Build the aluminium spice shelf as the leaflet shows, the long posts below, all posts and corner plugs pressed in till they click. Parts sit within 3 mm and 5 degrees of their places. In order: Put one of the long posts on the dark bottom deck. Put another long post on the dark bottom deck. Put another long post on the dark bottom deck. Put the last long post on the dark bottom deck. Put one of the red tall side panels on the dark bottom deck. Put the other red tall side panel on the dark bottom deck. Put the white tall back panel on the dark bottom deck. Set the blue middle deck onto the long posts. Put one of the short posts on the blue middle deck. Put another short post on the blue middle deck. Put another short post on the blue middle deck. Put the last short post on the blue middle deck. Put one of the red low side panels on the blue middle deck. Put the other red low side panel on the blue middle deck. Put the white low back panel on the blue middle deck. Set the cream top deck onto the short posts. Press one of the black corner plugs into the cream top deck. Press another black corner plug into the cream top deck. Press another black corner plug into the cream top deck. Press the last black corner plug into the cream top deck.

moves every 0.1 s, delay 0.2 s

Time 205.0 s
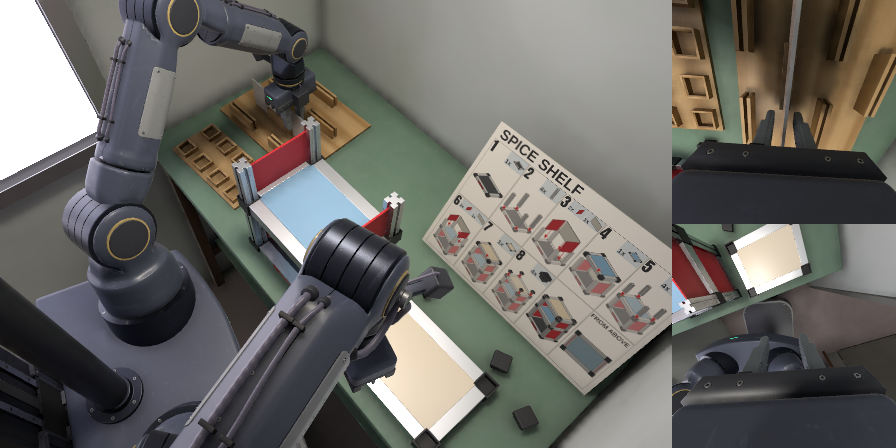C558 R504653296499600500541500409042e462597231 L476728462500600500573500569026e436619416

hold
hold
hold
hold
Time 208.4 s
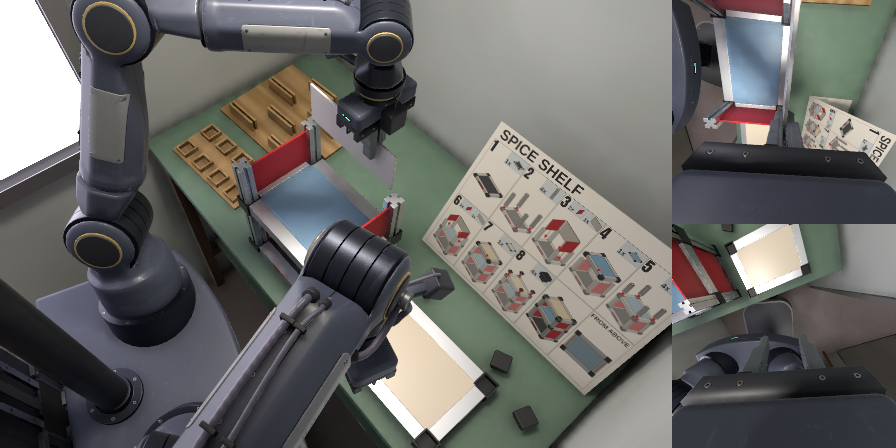C558 R504653296499600500541500409042e462598231 L515660381500600500577500564003e436598383

hold
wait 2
L498499500
L498499501
hold
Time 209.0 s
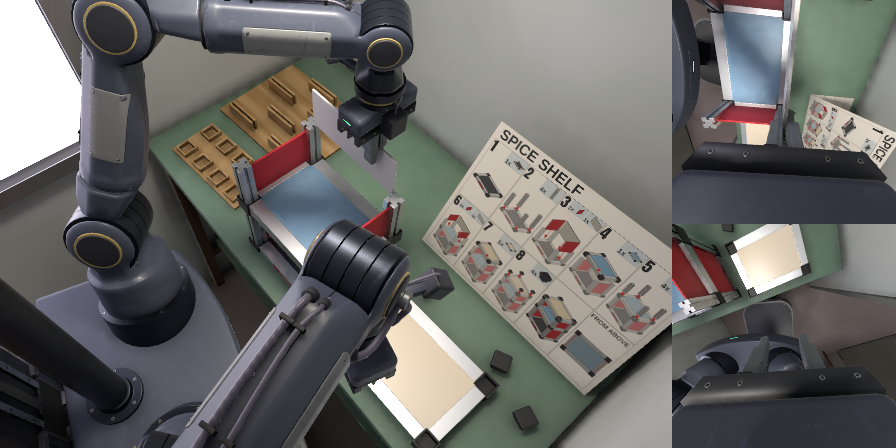C558 R504653296499600500541500409042e462598231 L515661381500600500577500564003e437598383

L498499500
hold
hold
hold
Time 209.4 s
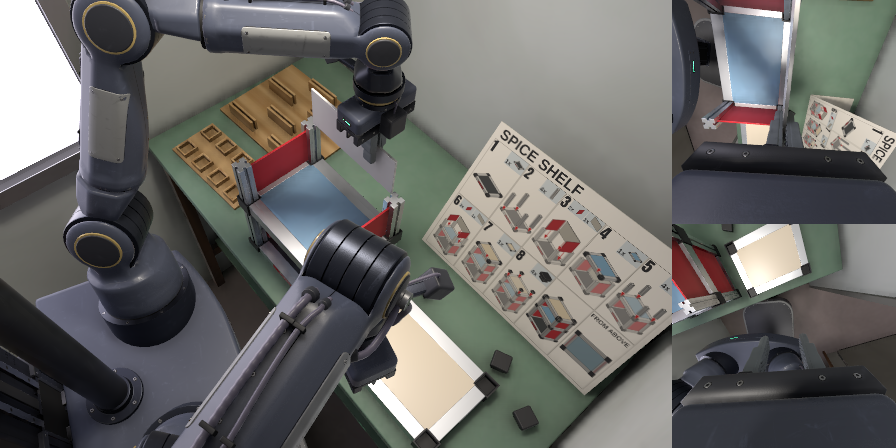C558 R504653296499600500541500409042e462598231 L515661381500600500577500564003e436598383

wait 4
L499501500
L498503500
L498505500
L498504500
L499504500
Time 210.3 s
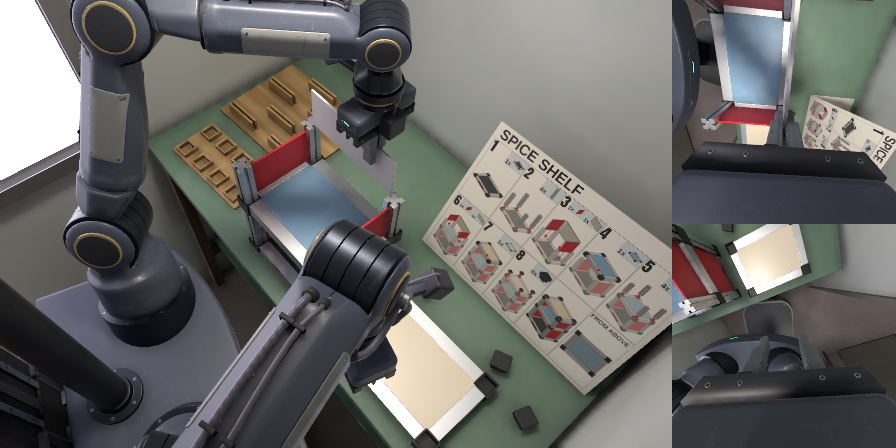C558 R504653296499600500541500409042e462598231 L515662381500600500577500564003e436598383

L499505500
L499504500
hold
hold
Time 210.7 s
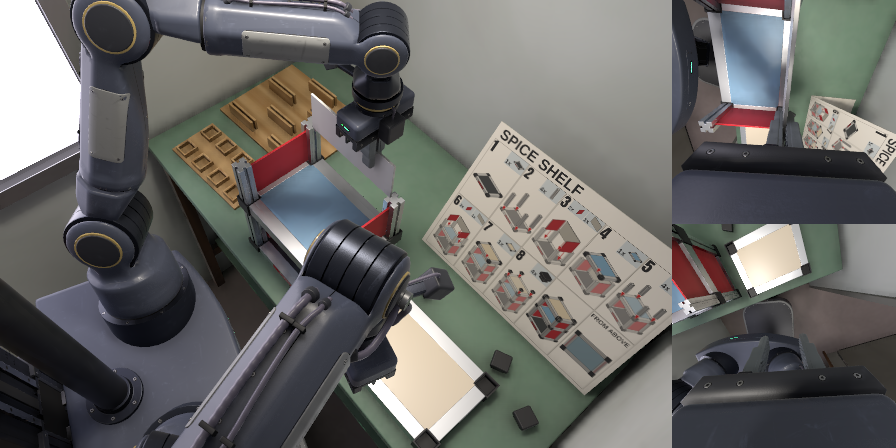C558 R504653296499600500541500409042e462598231 L515664381500600500577500564003e436598383

L499505500
L499513500
L499523500
L499529500
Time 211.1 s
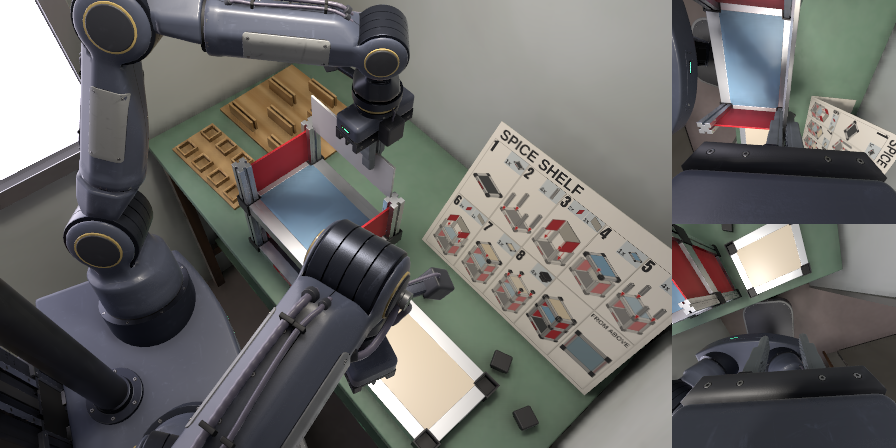C558 R504653296499600500541500409042e462598231 L515666381500600500577500564003e437598384

L499532500
L498531500
L498524500
L499517500
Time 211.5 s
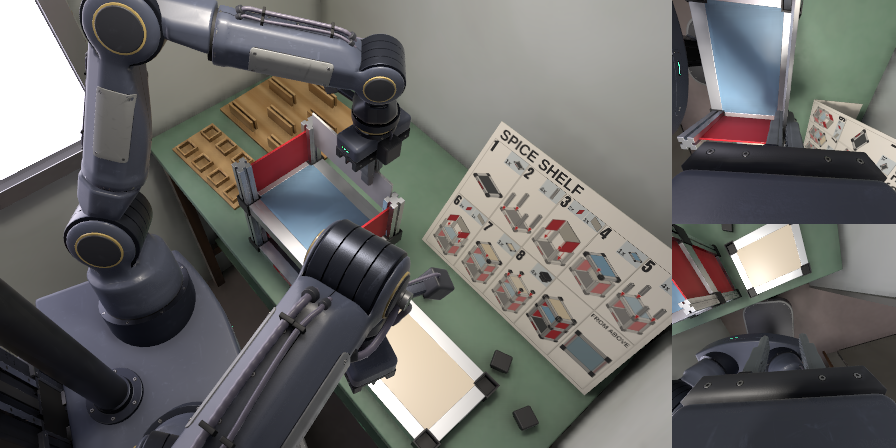C558 R504653296499600500541500409042e462598231 L515679381500600500577500564003e439599384

L499511500
L499506500
L499502500
hold
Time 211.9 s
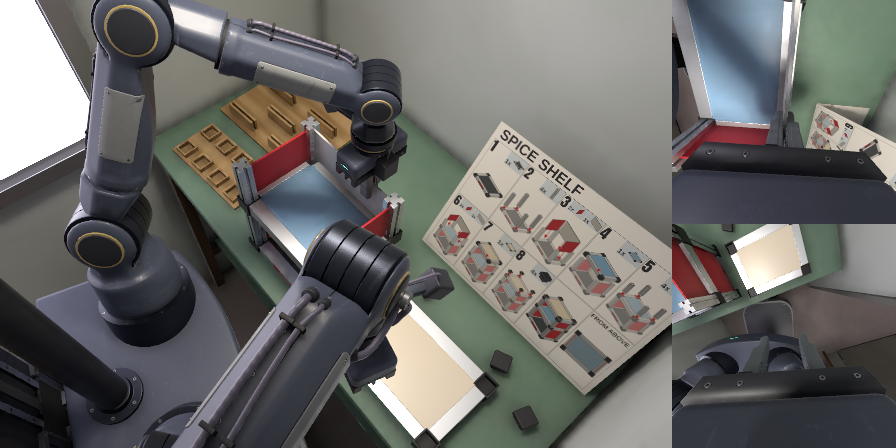C558 R504653296499600500541500409042e462598231 L515686381500600500577500564003e441600385

hold
R499499500500500499474 L499499499500500500513
hold
R499499500500500500500
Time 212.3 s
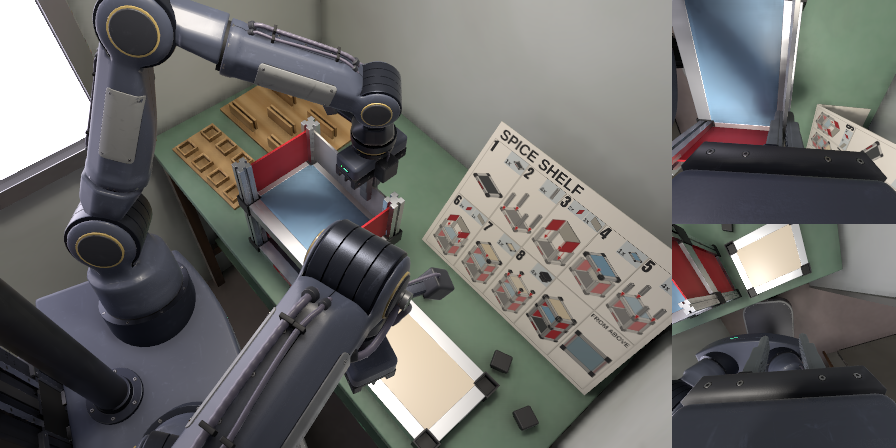C558 R504653296500600500541500409042e462598230 L515686381500600500577500564003e441600385

hold
hold
hold
L499498500
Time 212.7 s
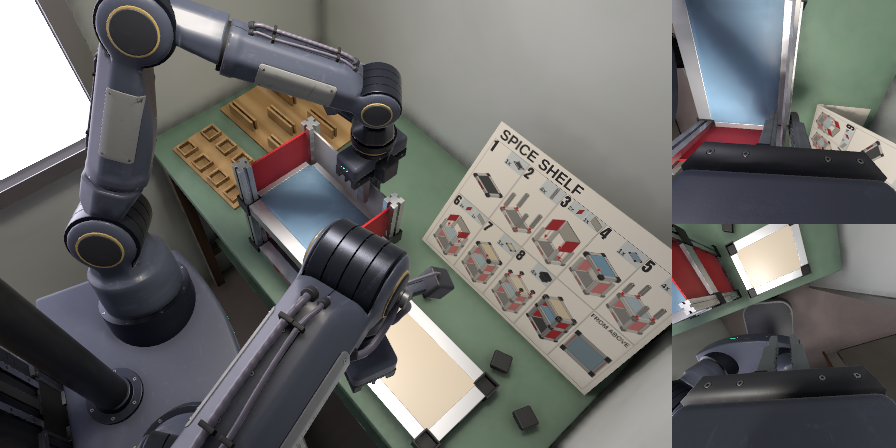C558 R504653296500600500541500409016e462597231 L515686381500600500577500564016e441600385

R500501500 L499492500
R501502500 L499483500
R503504500 L499473498500502500500
R505506501500499500500 L500467496500505499500
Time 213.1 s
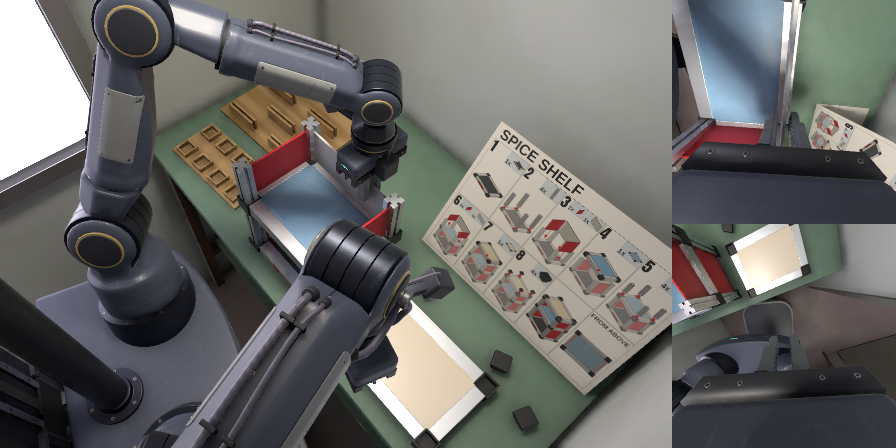C558 R505653296500600500541500409016e462597231 L515683381500600500577500564016e440600384

R507509501 L501471492499510499500
R509511502500499500500 L502479489498515499500
R511513502500498500500 L502487487497518499500
R513515502 L502490486497519499500
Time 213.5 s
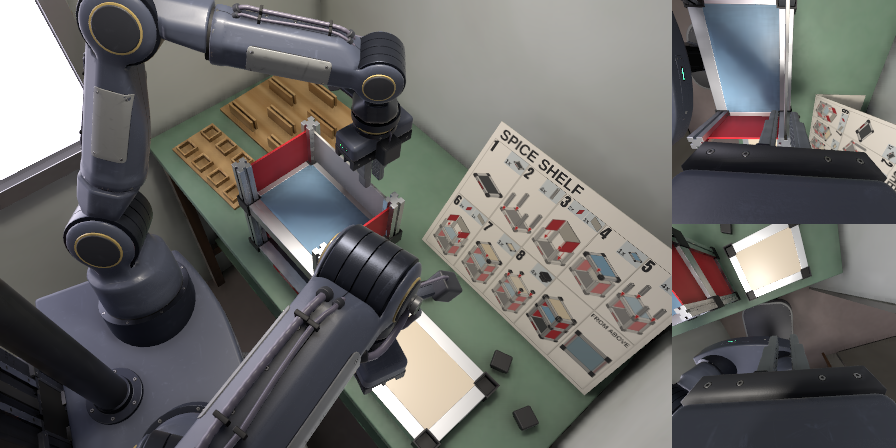C558 R508657297499600500542500409016e462596234 L515672378501600498585500553016e438599384

R514516502500498499500 L502492486497519499500
R514516503500498499500 L502495485497519499500
R514516503 L501498486497519499500
R514516503500498500500 L501498486497520499500e505504506
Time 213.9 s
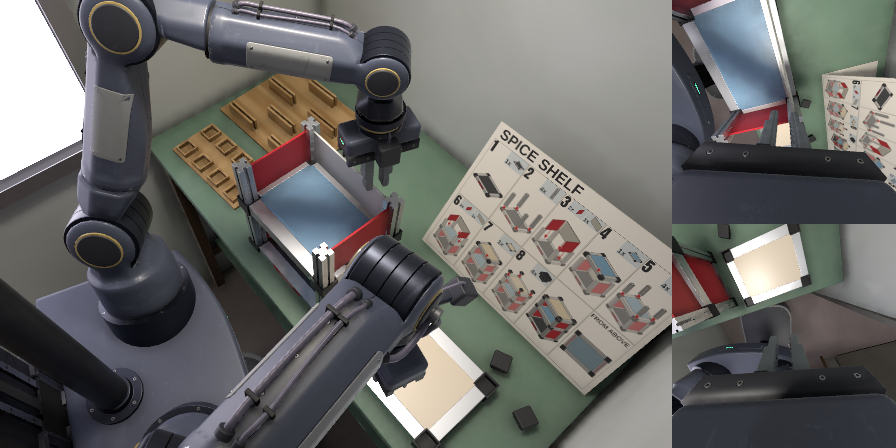C558 R514664298500600500545500411016e464595239 L517668372502600493596500528016e438599384

R514516503 L501499486497519499500
R514516503500498500500 L501499486496519500500
R514516503500498499500e505496520 L500500485496519500500
R514515503501498499500 L500501487497519500500
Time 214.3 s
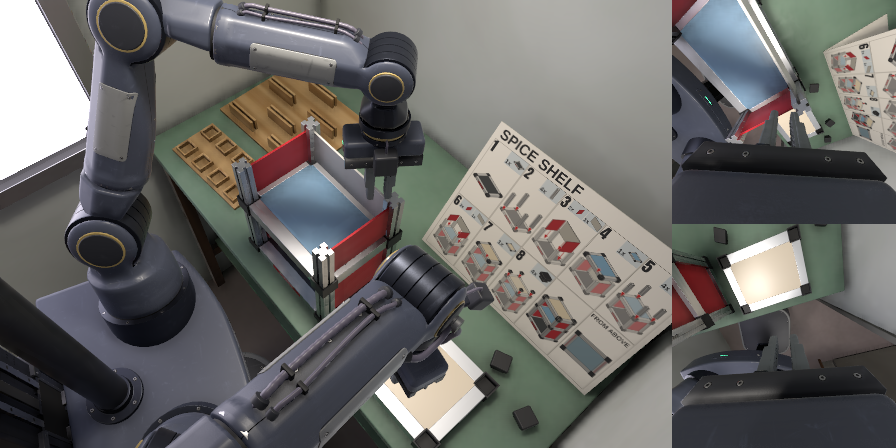C558 R521671299499600500547500412016e467593246 L517668366500599488600500499016e441600386

R513515503501498500500 L499502487497519500500
R515516502500498500500 L499502486497519501500
R515517502 L498503486497519501500
R514516503500498499500 L498503487497519501500
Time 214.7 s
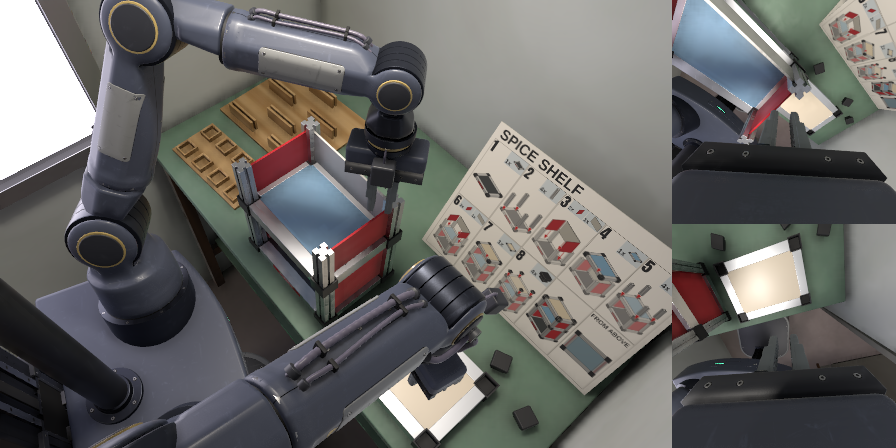C558 R527678300499600500550500413016e470592255 L518669361495599484596500471016e444602386

R513516503 L497503487497519502500
R514516503500498500500 L497502487497519502500
R514516502500498500500 L497502487497519502500
R514516503 L496503487497519502500
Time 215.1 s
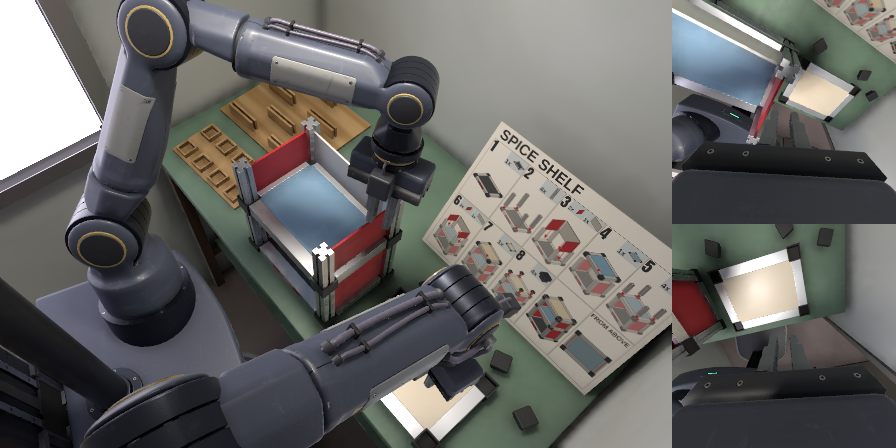C558 R534685302499600500552500414016e475593262 L517671355488598483584500446016e449604386

R514515503500498499500 L495503487498520502500
R514516503 L496503488498520502500
R514516503500498500500 L495503489498519502500
R514516503501498500500 L494504489498518503500
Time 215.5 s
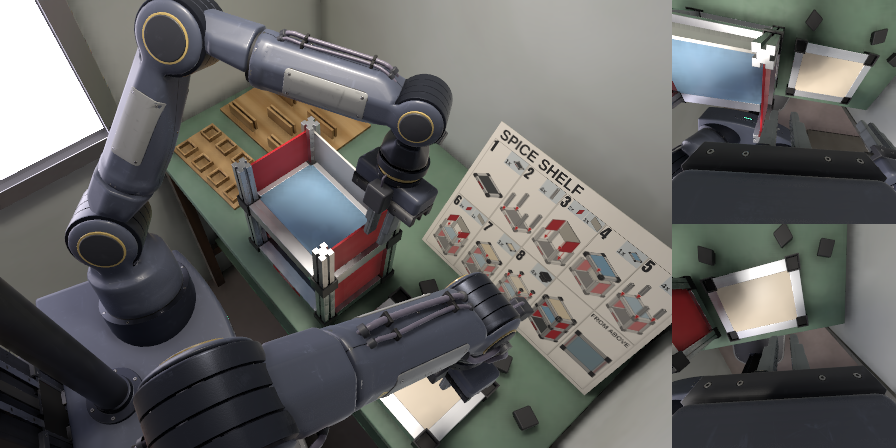C558 R540692303500600500554500416016e481595269 L516672350480597484565500424016e453607385

R515516503501498499500 L494505489498519503500
R514516502500498499500 L494506489498519503500
R514515503500498500500 L494507489499519503500
R513515503500498500500 L493509489499519503500
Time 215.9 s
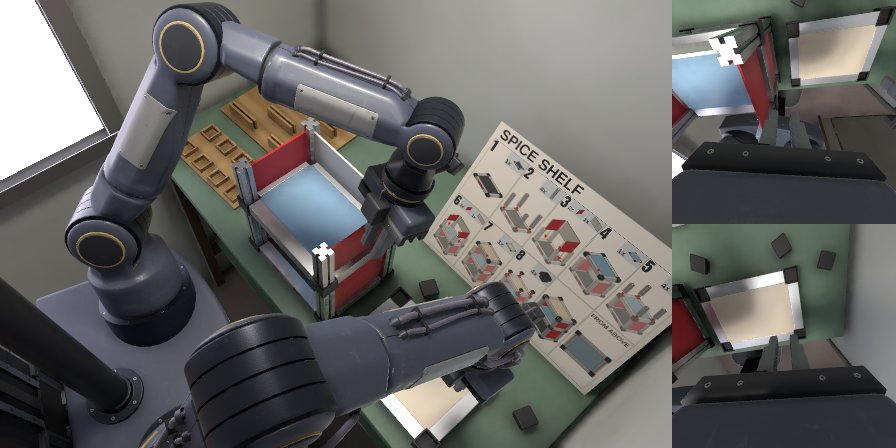C558 R547700304500600500556500417016e488598275 L514674345472595487541500409016e458609383

R514515503 L493513490499519503500
R514516503500498500500 L492518491500519503500e514510497
R514516503500498500500 L492522490500519503500e515512497
R515516503500498499500 L492525490500519503500
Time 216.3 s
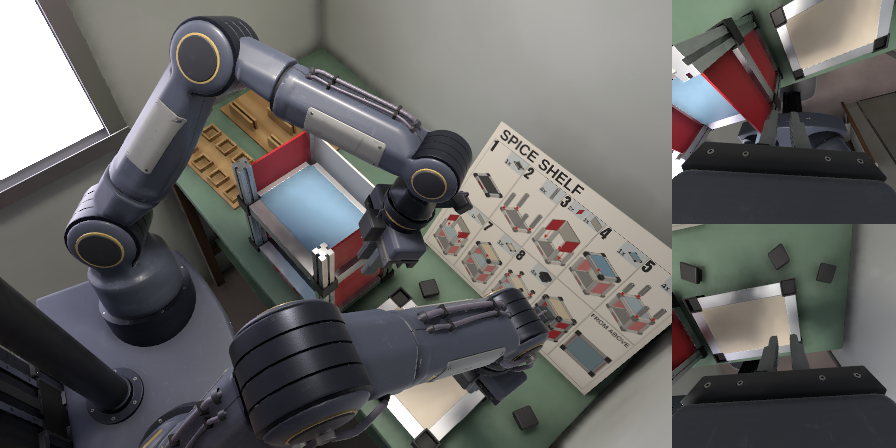C558 R553706305499600500559500419016e495603279 L511680341465594496514501401016e463612381

R514516502500498499500 L492525491500519503500
R514516503 L491525491500519503500
R514515503500498500500 L492525491500519503500
R514515503 L492526491500519503500
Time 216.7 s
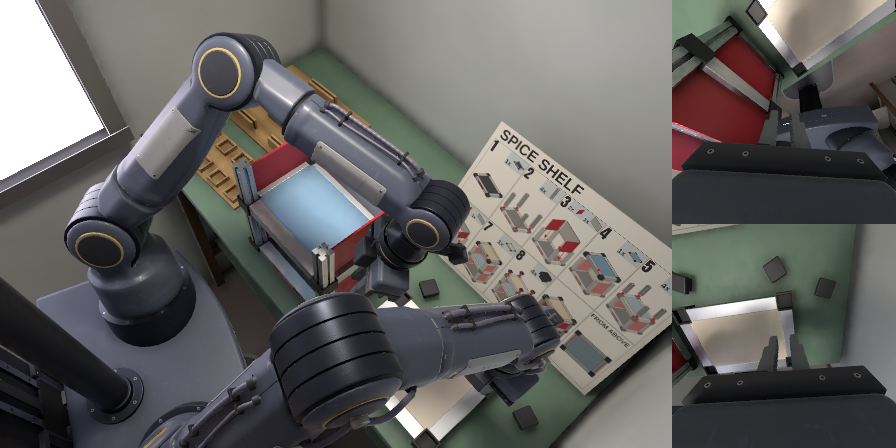C558 R560714306500600500561500421016e501608283 L508691337461592506485501401016e469617378

R513514503501498500500 L492526491501519503500
R511513503 L491526491501519502500
R510512502500498499500 L491526491501519502500
R509511502 L491527492502519503500
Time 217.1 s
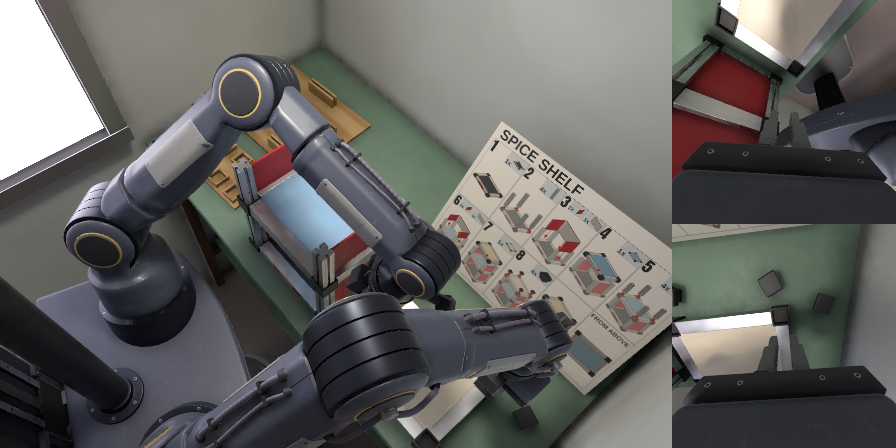C558 R566720308499600500563501422016e507614285 L505702333460590518458500409016e475621374

R508508502 L492529492502519503500
R505506501 L492531492502519502500e515518486
R503504501500499500500 L492530493502517502500
R501502501 L494527494501514501500
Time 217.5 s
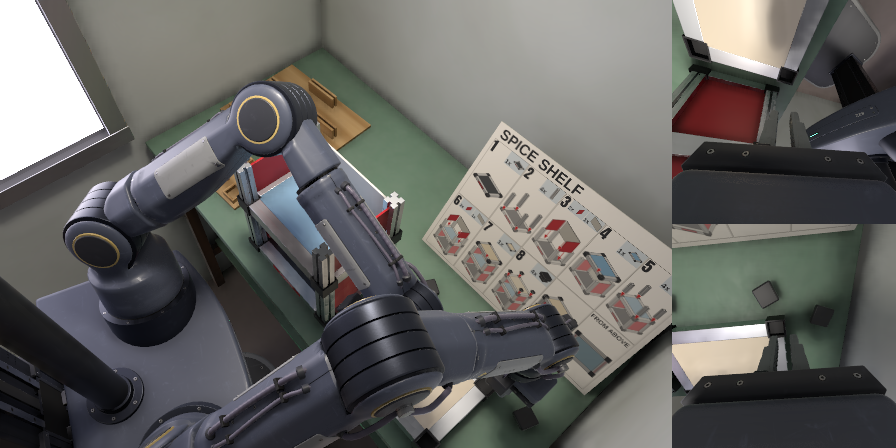C558 R569724308500600500564500423016e511618287 L502715330464588532435500424016e481628367

R501500501 L496518496501509500500
L497510498501505500500
R499500500 L498504499500502500500
hold
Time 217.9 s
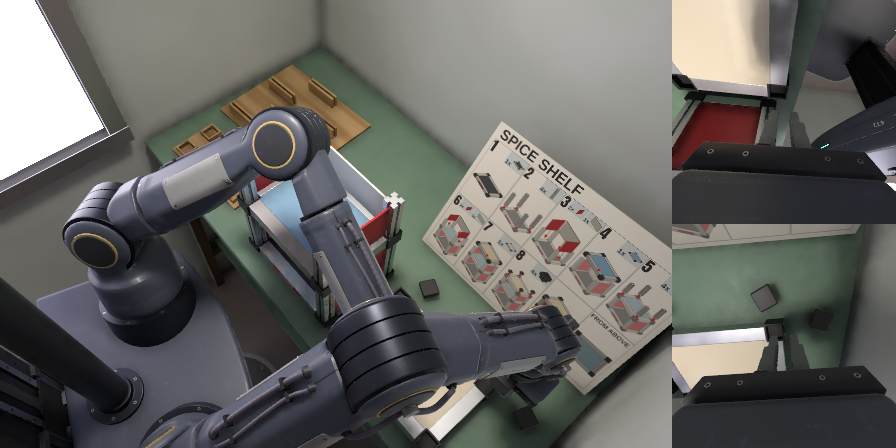C558 R570725309500600500564500424016e512619287 L500723328468586539424501435016e484632363

R499499500
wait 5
R499499501
hold
hold
hold
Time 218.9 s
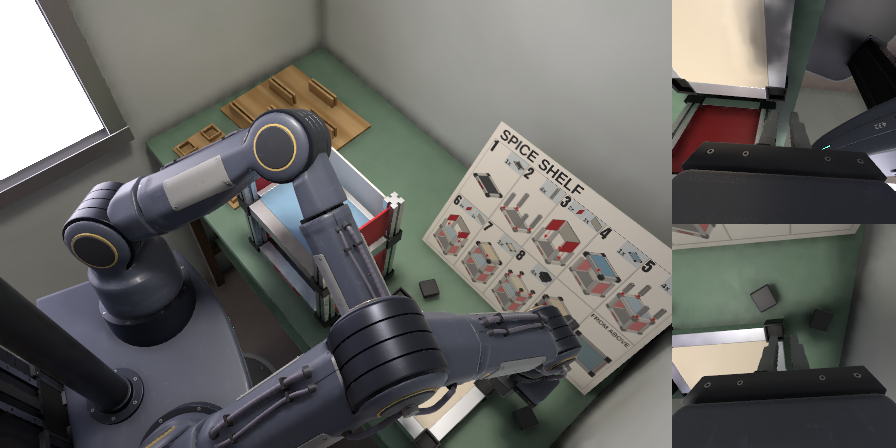C558 R570725309500600500564500424016e512619287 L500724328468587539424500436016e484632363

R498503500 L499504500
R498509500 L499510500
R498514500 L500515500
R498516500e505509507 L500517500
R498515500 L499516500
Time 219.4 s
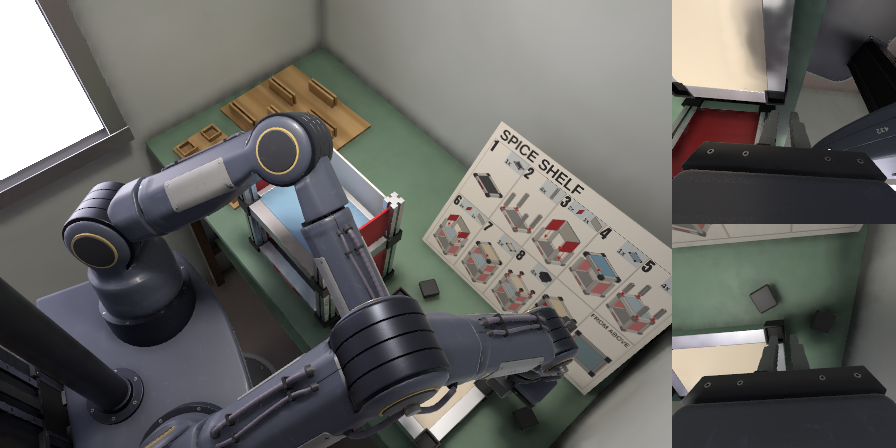C558 R570730309500600500564500424016e513620288 L500729328468586539424500436016e486634362

R498512500 L498513500
R499509500 L499510500
R499506501 L499507500
R499503501
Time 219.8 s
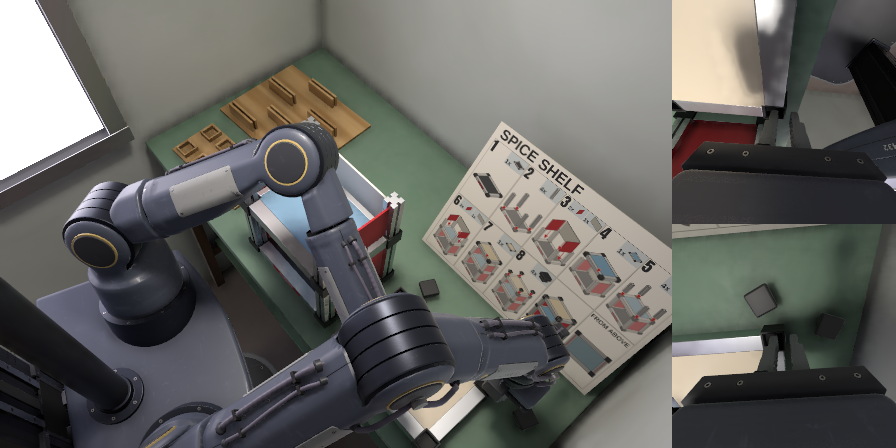C558 R570735308500600500564500424016e515623289 L500734328468586539424500435016e487638361

hold
hold
R499499500500500499484 L499499500500500500484
hold
R499499500500500500500
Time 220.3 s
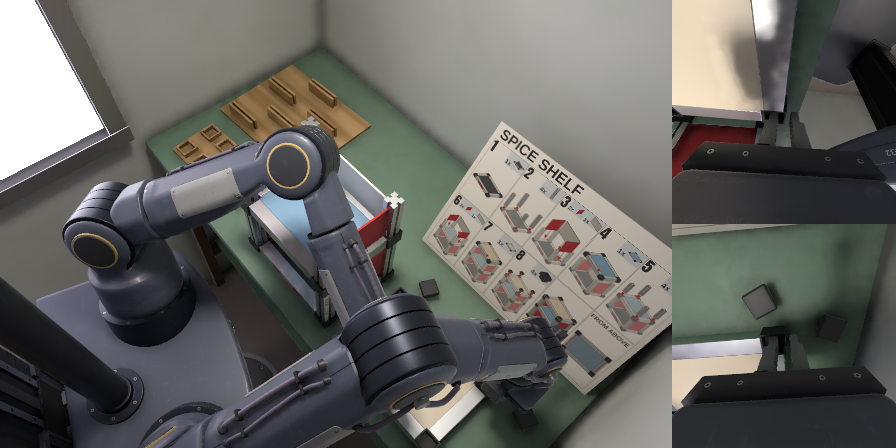C558 R570736309500600500564500424016e515624290 L500735328468586539424500435016e488638360

hold
hold
hold
hold
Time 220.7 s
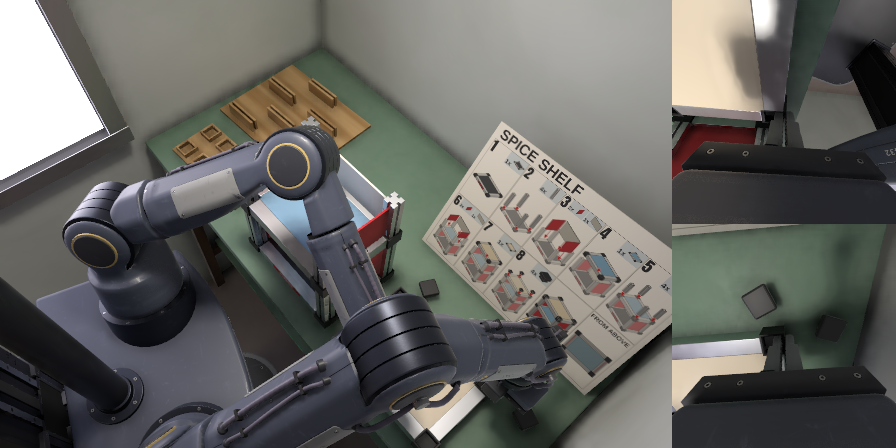C558 R570736309500600500564500424003e515624290 L500735327468586539424500435003e488638360

hold
R499497501 L499497501
R499493500 L499494501
R498485500 L499486500
R496477499 L497478500500501500500
R495468498500501500500 L496469501
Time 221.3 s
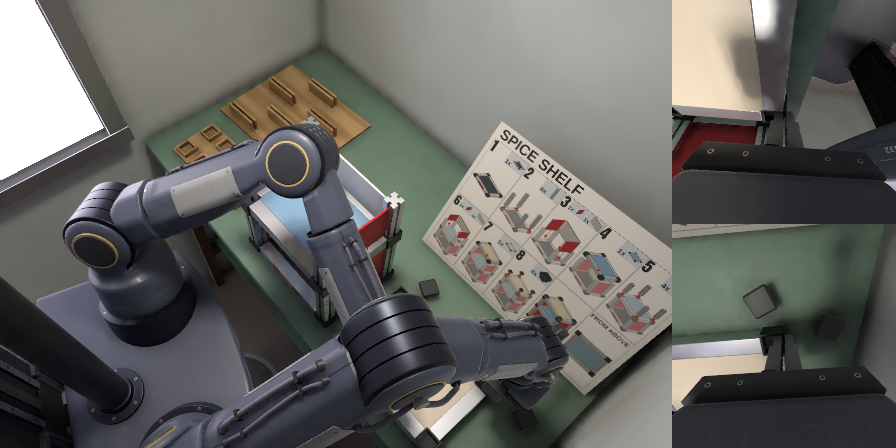C558 R570733309500600500564500423003e514622289 L500732328468587539423500436003e487637361

R494463497 L496463501500501500500e489482508
R494458497500502500500 L495458501500502500500
R493456497 L495457501
R493455497500501500500 L495456501500502500500
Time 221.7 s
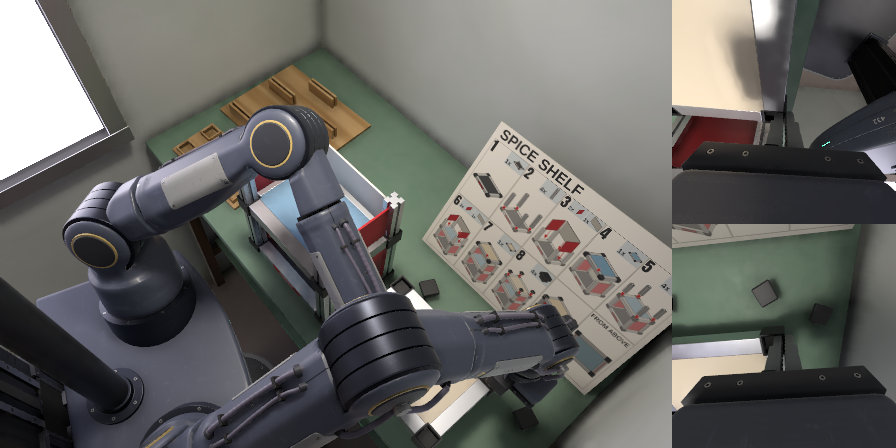C558 R568719307500600500563500422003e508614286 L499718328469586539422500437003e482628364

R493458497500502500500 L495458501
R493457497 L495457501500502500500
R493457498501502500500 L495457501e485484506
R493456498 L495456501500502500500e485485506
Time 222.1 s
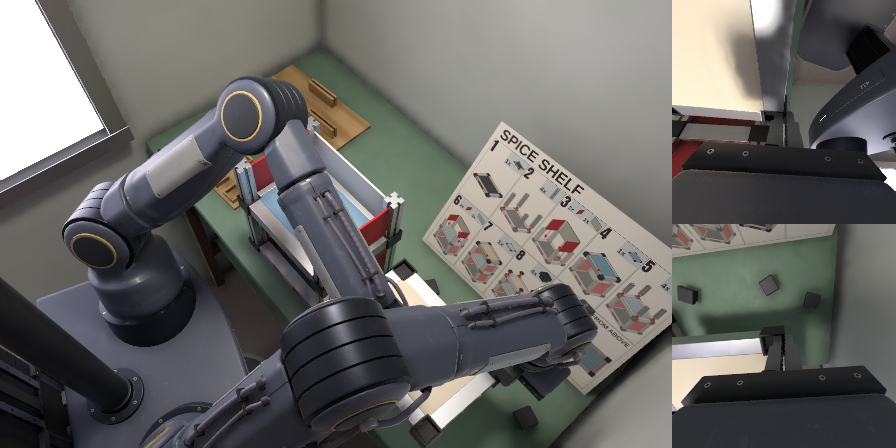C558 R565700306500600500561500421003e500607281 L497699328469586540421500439003e475619365

R493456497500502499500 L495456501e485485505
R493458497 L495458501499502499500e483483501
R492457497501502500500 L494457501499502499500e479480496
R489460495501503500500 L492460501500503499500e477480495
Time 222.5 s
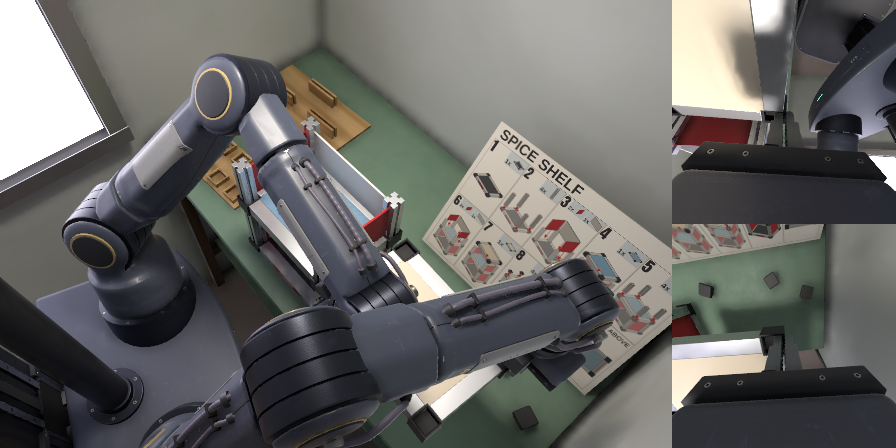C558 R563682305500600499559500419003e493601276 L495681329470586541419500441003e468612367

R485463493501504499500 L489463502500504499500e475480495
R475469488500506499500 L482468504499507500500e474482500
R466474484500509499500 L476473505499509500500
R458481481500511500500 L471480505499511499500
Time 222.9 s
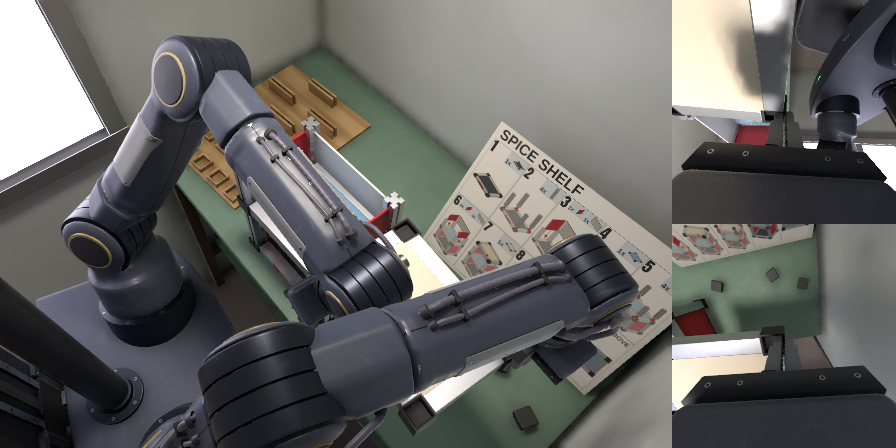C558 R557667301500600500553500415003e485597270 L490666330473586543415500447003e458604365

R454485479501512500500 L469484505499512499500
R454488480501511500500 L470487505499512500500
R458489483500510500500 L473489504499511500500
R469492488500507500500 L480492503499508500500
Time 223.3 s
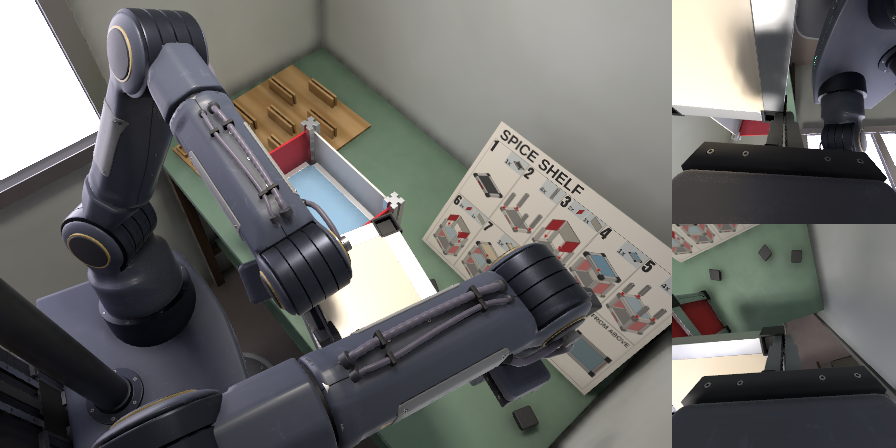C558 R538660293500600500537500407003e471593253 L478659332481586547407500462003e446598369

R480495493500504500500 L488495502499505499500
R491497497500502500500 L494497501
hold
L499500500500500500500
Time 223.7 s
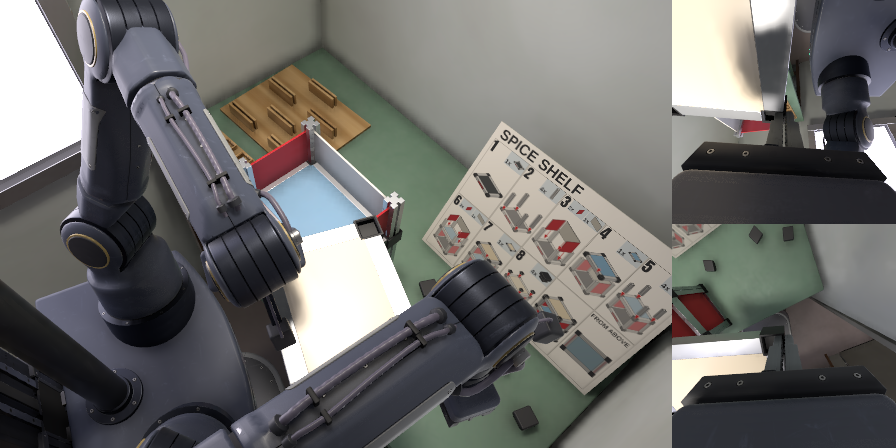C558 R529658289500600500530500405003e466594244 L472656333485586548405500470003e441597372

hold
R498499500
L498499500
hold
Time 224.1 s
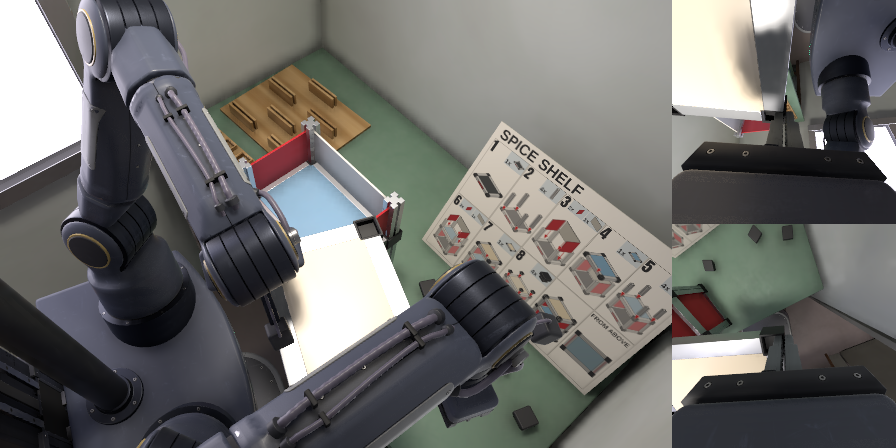C558 R529658289500600500530500405003e466594244 L472657333485586548405500470003e441597372

B500500503
B500500513
B500499528
B500499542
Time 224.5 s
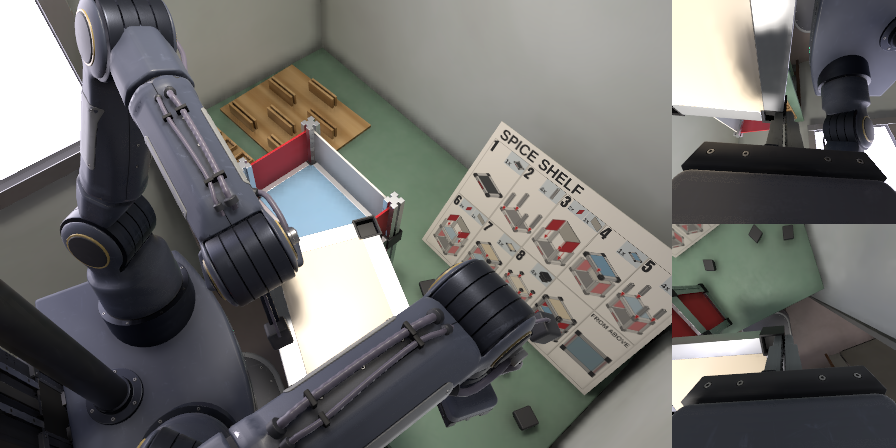C558 R529658290500600500531500405003e467594244 L472657334484586548405500469003e440597372

B500498554
B500498564
B500498570
B500498574
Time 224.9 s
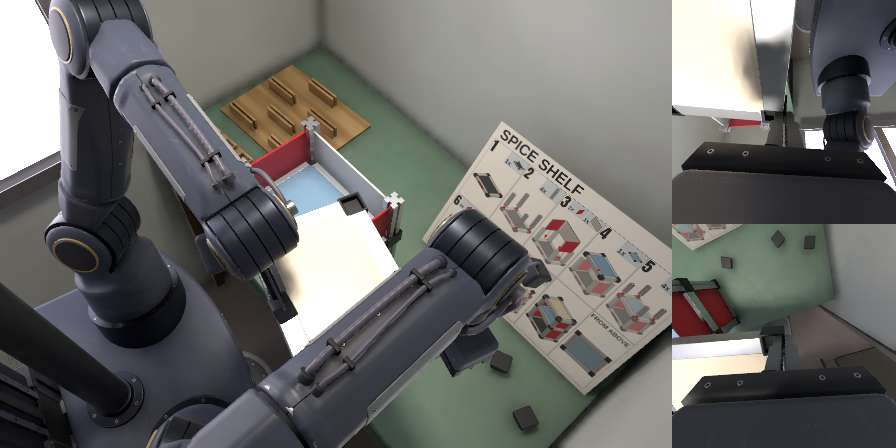C558 R531658307500600500545500411003e476594252 L467657341477586545411500455003e430597374

B500498575
B500498573
B499498564
B499498557
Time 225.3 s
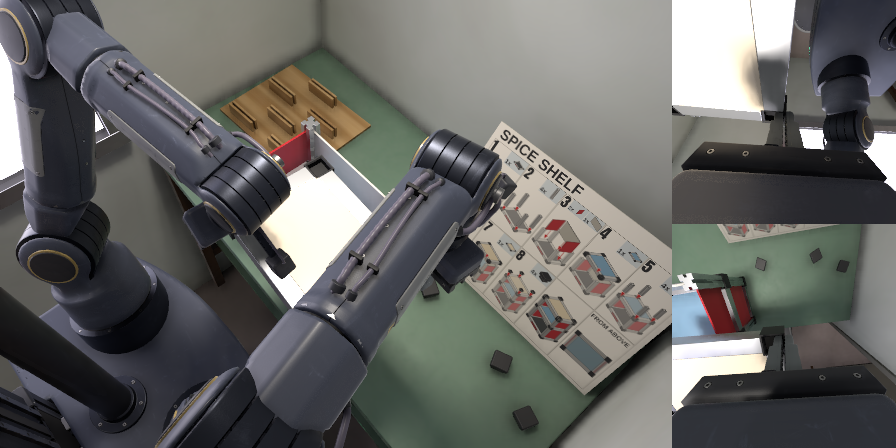C558 R528658330500600500563500423003e486594264 L458657350468586539423500437003e415597374

B500499545
B500499530
B500500517
hold
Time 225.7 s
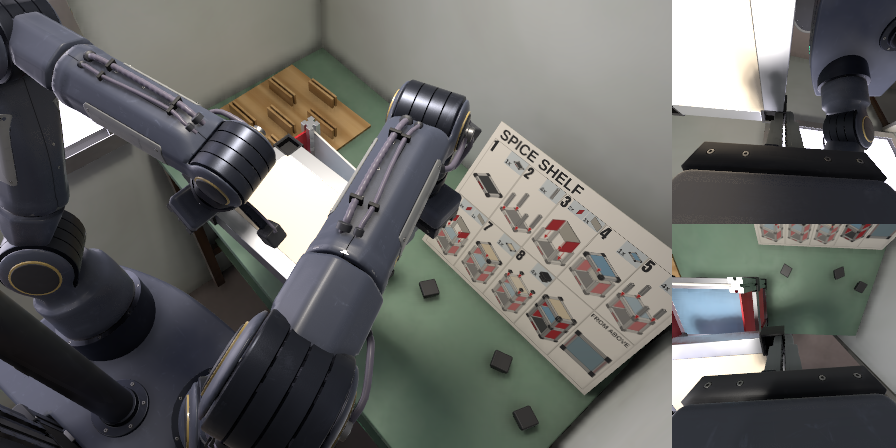C558 R523658345500600500573500432003e491594274 L452657355463586534432500427003e406597372

hold
hold
R497502497500502500500 L498502502500502500500
R494506495500504500500 L496506506500504500500
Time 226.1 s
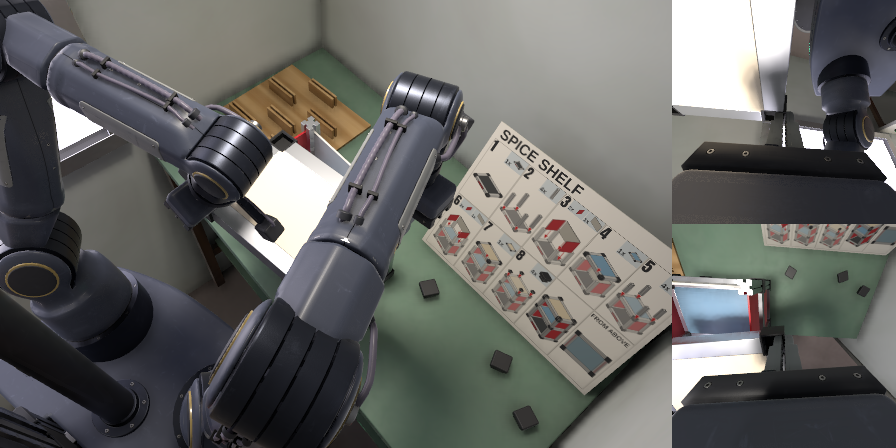C558 R523658346500600500574500433003e491594274 L451657355463586534433500426003e405597372

R491510492500506500500 L494511509500507500500
R490512491500507500500 L494513510500508500500
R492510492500506500500 L495510508500506500500
R494506495500504500500 L497506505500504500500
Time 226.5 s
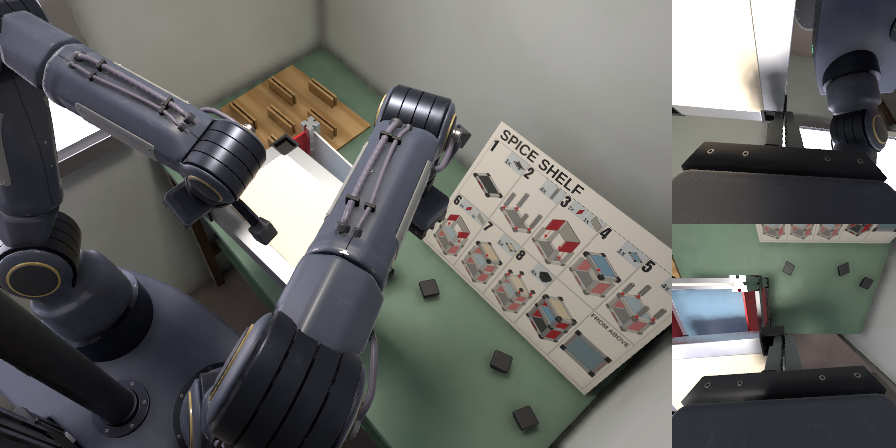C558 R520662343500600500568500427003e492594271 L450661358466587537426500432003e402596374

L498502502
hold
hold
hold
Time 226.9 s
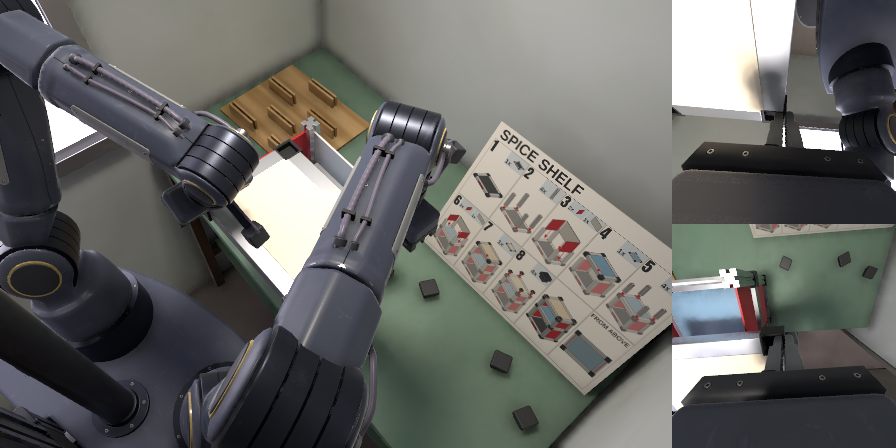C558 R519664342500600500565500424003e492595269 L449663360467587538424500435003e401596374

hold
R500499506 L501499506
R503500513 L503500514
R505501522 L505500522
R506501527 L507500528501500500500
R507500530 L508501530
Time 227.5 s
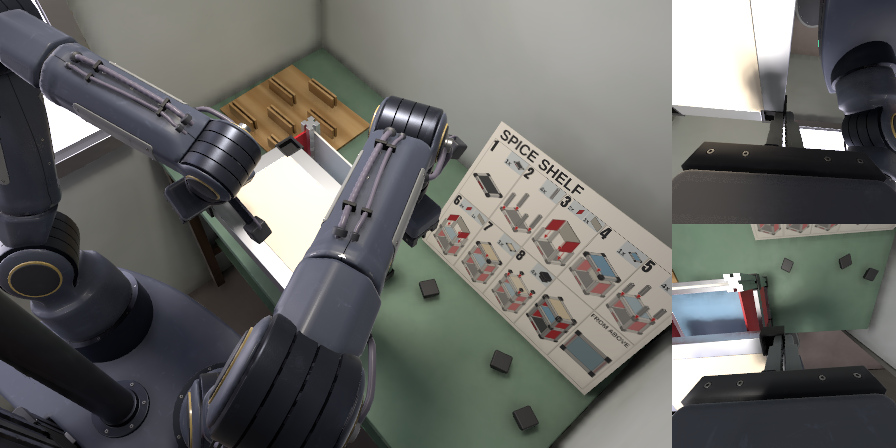C558 R520664345499600499565500424003e491593276 L450663364467587538424499435003e401597376

R507500530 L508501530
R507500530 L508501530
R507501528 L508501529
R505504522 L506504523
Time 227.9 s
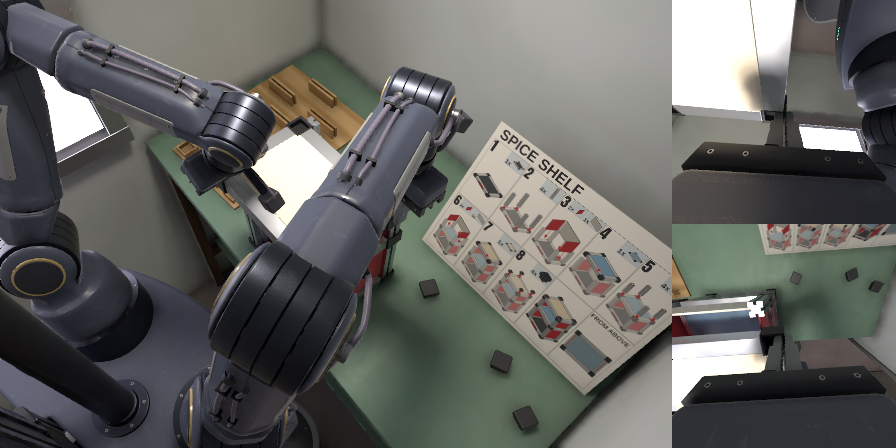C558 R524665358499600499565500424003e490593291 L454664377467586538424500435003e401598379

R503507515501500499500 L503506515
R501508507 L501508507
R500509501 L500510501500500499500
R499508499 L499508499
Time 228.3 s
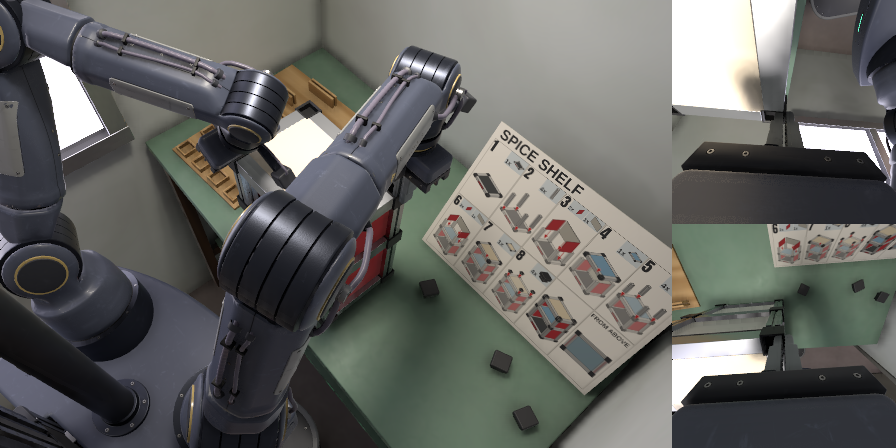C558 R526668367499600500565500424003e490594299 L457666386467586539424500435003e402600381

R499506499500500500500 L499505499
hold
hold
L499499499
